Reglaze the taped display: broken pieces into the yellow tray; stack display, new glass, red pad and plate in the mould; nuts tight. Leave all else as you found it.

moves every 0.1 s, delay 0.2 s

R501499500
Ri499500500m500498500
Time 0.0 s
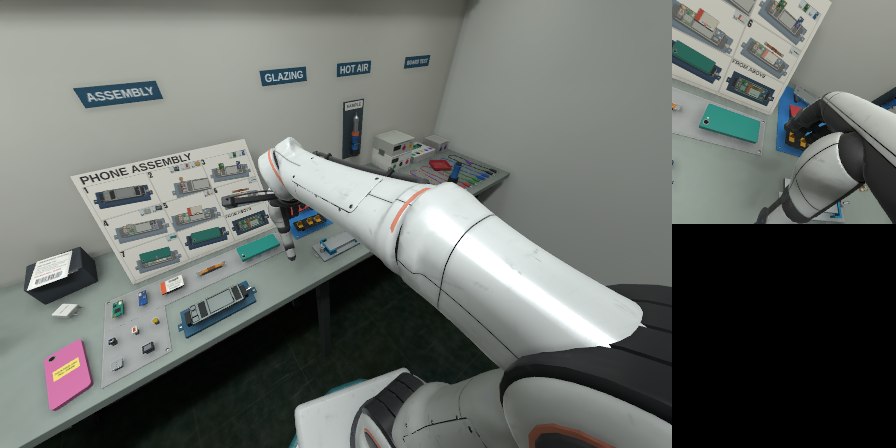C541 R466611370500600501471499596136t521485675i530648677m506649678r482650673l460647646e538535255

Ri497500500m500473498r500485502l500497502
Ri494500500m501437479r501441491l502469509
Ri493500499m502423446r502416458l509424494
Rm503445439r503430424l510414454
Rm502477457r502469435l506446436
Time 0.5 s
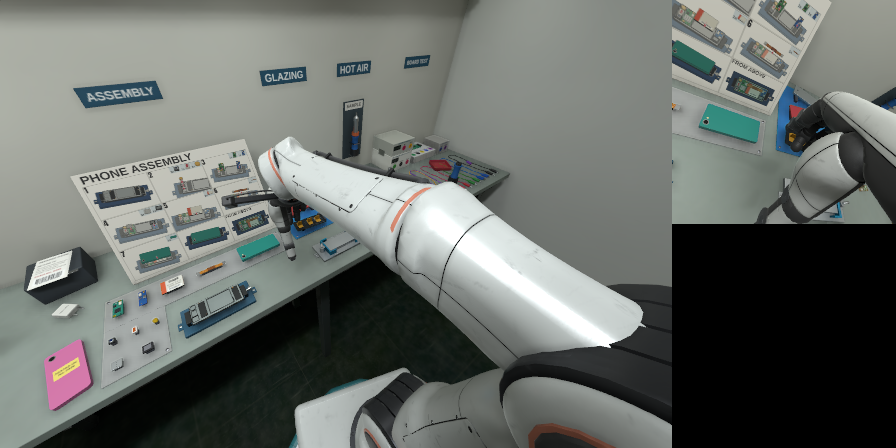C541 R466611370500600501471499596118t521485675i525648677m506600666r483607670l462626654e538535255

R500500500m501495484r501494470l501486452
Rm500499491r501500497l500501478
Ri500501500m500500493r501500496l501501493
R501500501t500506501i500496500l501501495
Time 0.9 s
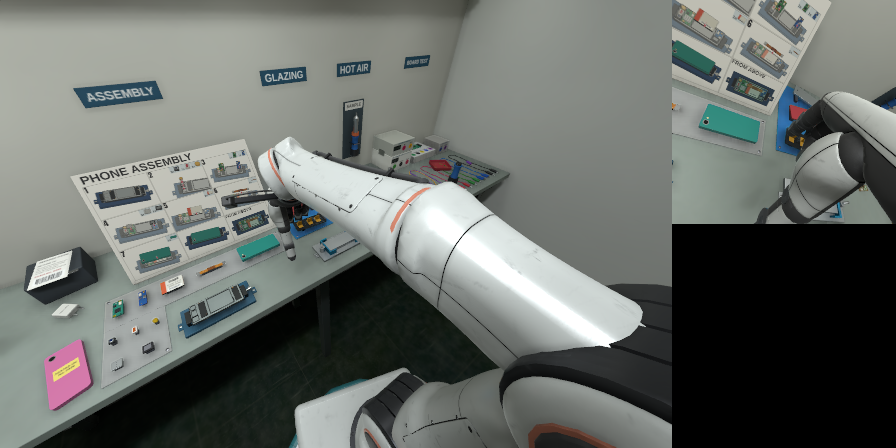C541 R466611370500600501471499596097t521484675i522643678m509562612r485557598l469555591e538535255

R502500502499500500500t500511501i500490500
R504500506498501501500t500513501i500488500
R506500510497501501500t500513500i500489499
R506501514496501501500t499512500i499488500
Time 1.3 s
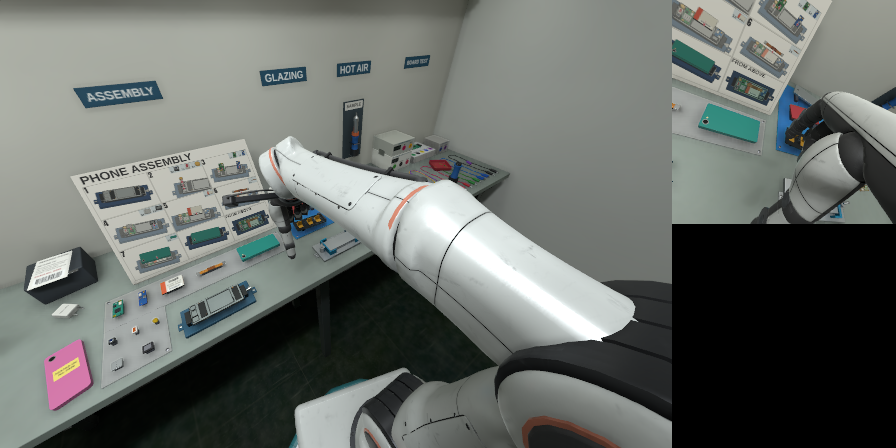C541 R466612371500600500471500596084t522493676i522635678m509562605r486557594l470556585e537535256

R507502516496501501500t499512500i499488500
R508501517496502502500t500513500i500487500
R509501516496502502500t500512500i500488500
R509502516496501502500t500511500i500488500
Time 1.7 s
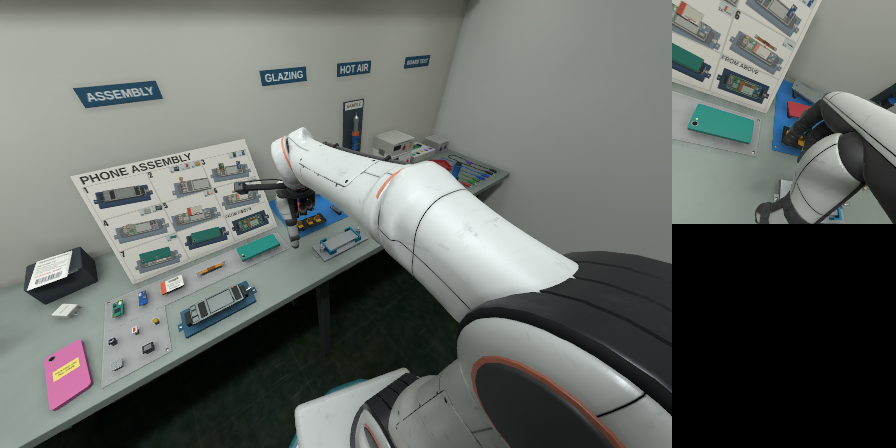C541 R469612377498600494473506596061t521508677i521620678m509562605r486557594l470556585e533534260

R508502517496500503500t500510500i500488500
R508502517496500503500t500510500i500488500
R509502516497501503500t500510500i500488500
R509502516497501504500t500510500i500488500
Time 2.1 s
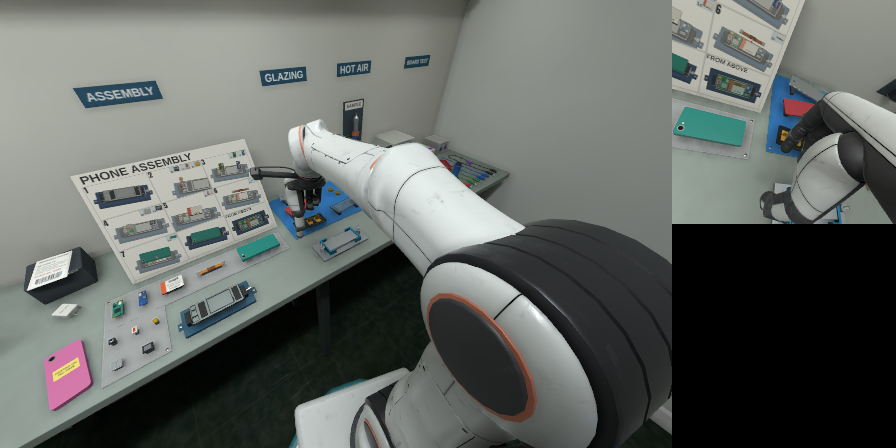C541 R472613384494599487473511596039t521522677i522604678m509562605r486557594l470556585e529534267

R509502516497500504500t500510500i500488500
R509503516497500504500t500511500i500495500
R509503516498500504500t500511500i500495500
R509503516498500504500t500503500i500498500
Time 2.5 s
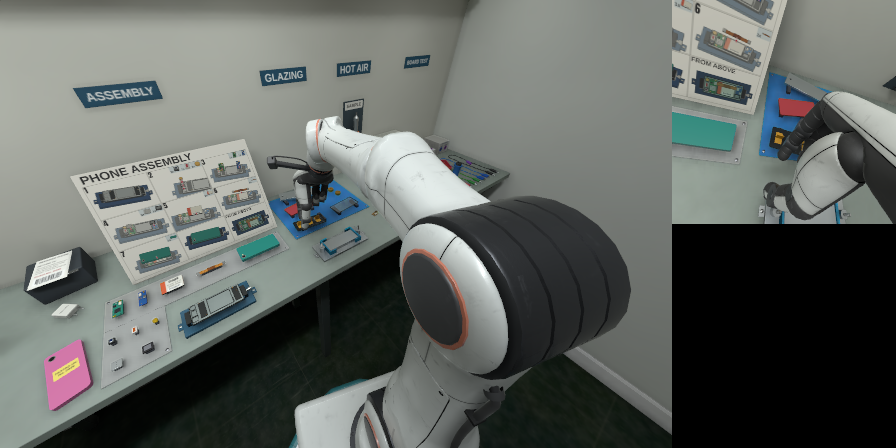C541 R475614391489598481473515595020t521535677i522590678m509561605r486557594l470556585e527534275

R509503516498500504500t501507498i502487497m500500498r500500498l500500498
R508504516498500505500t500502500i500499500m500500501r499500500l500499500
R508504515498499505500t500503500m500500501
R509504515499499505500t500501501r500500501
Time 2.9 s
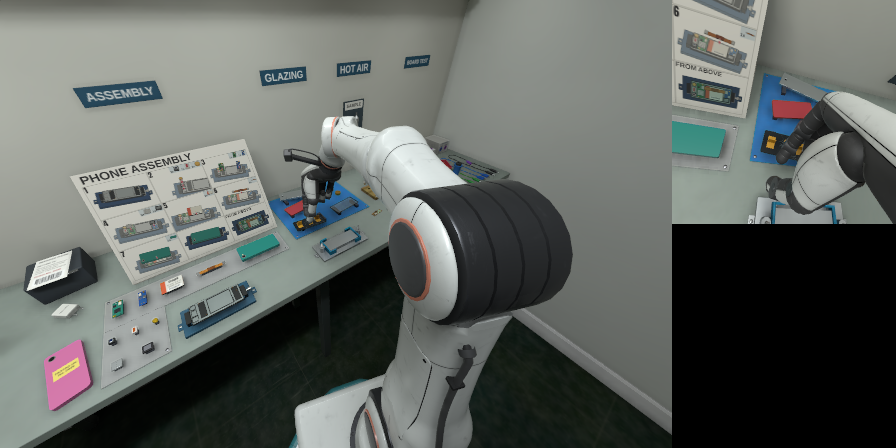C541 R478616398483596477472517594007t521544676i523582677m509562604r486557593l470556584e526535282

R509505515499499505500t501508498i501492497m500500498r500501498l501501499
R509505515499499505500t500501500i500501500m500500499r500501500l501500500
R509505515499499505500m500500501
R509505515500500505500t499497501m500500501r500500501l500500501
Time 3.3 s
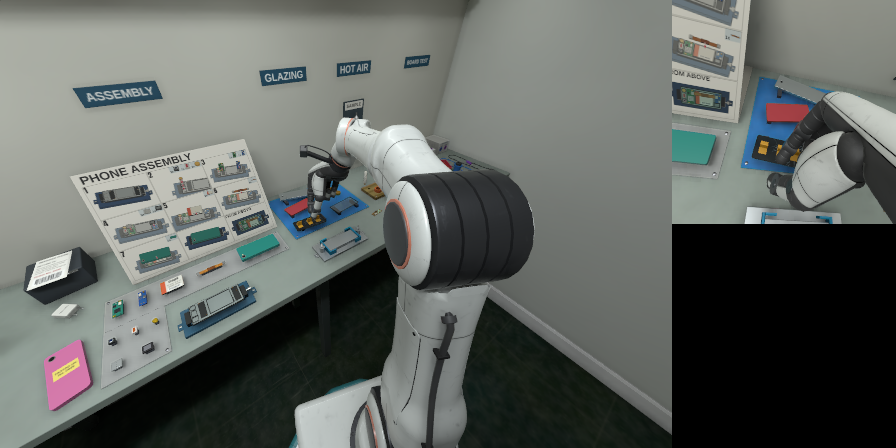C541 R481618405477594474468518593002t522549676i523581677m509562605r486557593l470556584e526536290

R509505515500500506500
R508505514500499506500
R509506514501499506500
R508506514501499506500
